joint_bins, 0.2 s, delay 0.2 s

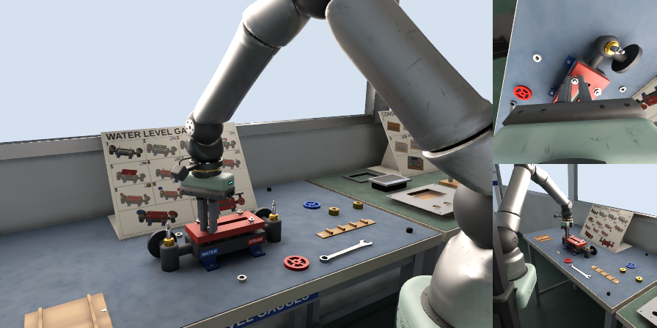R joints 10 34 -23 103 18 46 66, 494 -239 942, -1 0 -100, 95 -30 0, 13. Torso joints 544. Camera 321 473 1262, 12 -96 -24, -99 -12 0

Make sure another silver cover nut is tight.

125 129 123 127 131 130 143 0 128
